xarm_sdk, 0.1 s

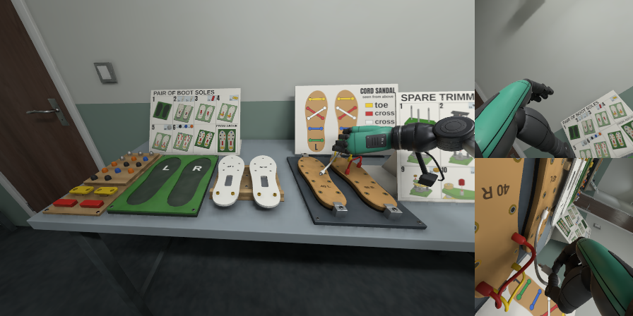R 739 -286 108, 93 8 -35, -13 98 -12, 0, tips 18 38 106, 19 53 108, 6 45 62, -10 43 56, -22 42 51. L 474 236 454, 76 1 -66, -66 0 -76, 96, tips 15 12 123, 21 -106 124, 4 -106 125, -13 -107 122, -28 -104 102. Base. Head 5 10. Camera 233 8 323, 88 8 -47, 8 -100 -3
right.set_servo_cartesian([738.7, -286.0, 107.9, -160.2, 68.5, -153.8])
right.set_gripper_position(0)
right.move_thumb(18.4, 37.8, 106.4)
right.move_index(18.9, 52.5, 108.4)
right.move_middle(6.2, 44.9, 62.4)
right.move_ring(-10.0, 43.1, 55.7)
right.move_little(-21.9, 41.5, 51.0)
left.set_servo_cartesian([474.4, 235.7, 453.6, -130.9, 0.0, -89.6])
left.set_gripper_position(850)
left.move_thumb(15.1, 12.0, 123.1)
left.move_index(21.1, -105.7, 124.2)
left.move_middle(4.0, -106.2, 125.3)
left.move_ring(-12.5, -106.9, 121.5)
left.move_little(-28.1, -104.4, 102.2)
base.move(0.0, 0.0, 0.0)
head.move(4.9, 10.5)

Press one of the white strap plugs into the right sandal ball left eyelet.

right.set_servo_cartesian([738.4, -286.0, 108.3, -159.9, 68.5, -153.6])
right.move_thumb(18.3, 46.9, 101.4)
right.move_index(20.9, 43.4, 102.3)
right.move_middle(6.2, 44.2, 63.1)
right.move_ring(-9.9, 42.7, 55.7)
right.move_little(-21.5, 41.4, 51.2)
left.set_servo_cartesian([474.5, 235.8, 453.5, -130.9, -0.1, -89.7])
base.move(-0.1, 0.0, 0.0)
head.move(4.7, 10.5)
